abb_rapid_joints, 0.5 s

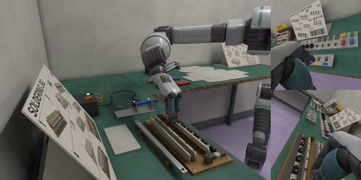R joints 99 86 -75 109 109 -39 -31, 664 -428 861, 11 13 -98, 74 65 17, 0, tips 21 45 153, 25 63 154, 8 54 88. L joints 122 30 -75 113 58 -97 77, 718 -23 1033, 0 0 -100, -100 0 0, 119, tips 22 14 152, 30 -130 154, 6 -130 154. Torso joints 341. Camera 1232 -228 1174, -80 -50 -32, -52 85 -3
T_ROB_R: MoveAbsJ [99.1,86.2,-75.3,109.0,109.2,-39.1,-30.8], vmax, fine, tool0;
T_ROB_R: g_MoveTo 0.0;
T_ROB_R: Set_thumb [21.1,44.7,153.3];
T_ROB_R: Set_index [25.3,62.5,154.4];
T_ROB_R: Set_middle [8.4,54.4,88.1];
T_ROB_L: MoveAbsJ [122.3,29.9,-74.9,113.2,58.0,-97.3,76.7], vmax, fine, tool0;
T_ROB_L: g_MoveTo 119.0;
T_ROB_L: Set_thumb [21.5,13.5,151.9];
T_ROB_L: Set_index [29.9,-129.7,153.6];
T_ROB_L: Set_middle [5.8,-130.2,154.5];
Set_torso [341.4];

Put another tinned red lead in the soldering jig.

T_ROB_R: MoveAbsJ [98.5,85.8,-75.5,108.9,108.3,-37.9,-29.5], vmax, fine, tool0;
T_ROB_R: g_MoveTo 0.4;
T_ROB_R: Set_thumb [21.2,48.0,152.7];
T_ROB_R: Set_index [25.0,63.8,154.3];
T_ROB_R: Set_middle [8.4,54.3,88.2];
